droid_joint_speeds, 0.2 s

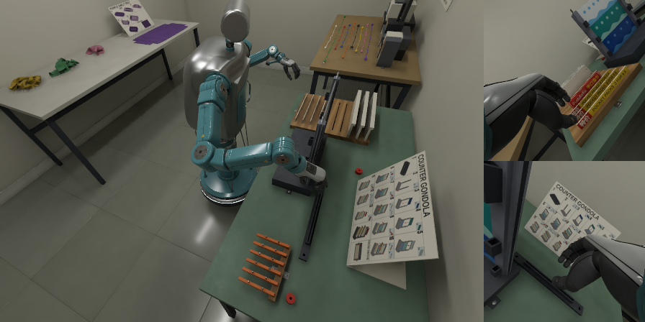R joints 32 70 -1 94 74 -71 12, 533 -491 929, 3 17 -99, 100 -7 2, 30, tips 15 25 124, 24 70 125, 6 69 125. L joints -21 35 48 125 95 -60 -44, 393 397 881, 43 -25 -87, -75 43 -50, 30, tips 15 -25 125, 23 -70 125, 6 -70 125. Torso joints 218. Base. Camera 440 -1015 1600, -20 64 -74, 97 25 -5

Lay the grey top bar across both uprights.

[0.20, -0.50, -0.24, -0.86, 0.04, 0.32, -0.49, 0.69, 0.000, 0.000, 0.000, 0.000, 0.000, 0.000, 0.000, 0.000, 0.000, 0.00, 0.00, 0.00, 0.00, 0.00, 0.00, 0.00, 0.68, 0.000, 0.000, 0.000, 0.000, 0.000, 0.000, 0.000, 0.000, 0.000, 0.000, 0.000, 0.000, 0.00]
